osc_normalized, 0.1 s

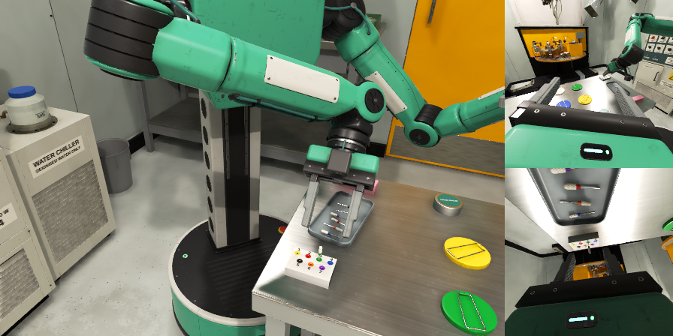R 598 -76 913, 49 -49 -72, 71 71 0, 55. L 602 334 1060, 30 -95 -7, -94 -28 -20, 110. Camera 984 -355 1295, -80 31 -51, 37 93 0

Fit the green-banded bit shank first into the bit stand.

[-0.049, 0.049, 0.111, 0.000, 0.000, 0.000, 0.01, 0.000, 0.000, 0.000, 0.000, 0.000, 0.000, -1.00]
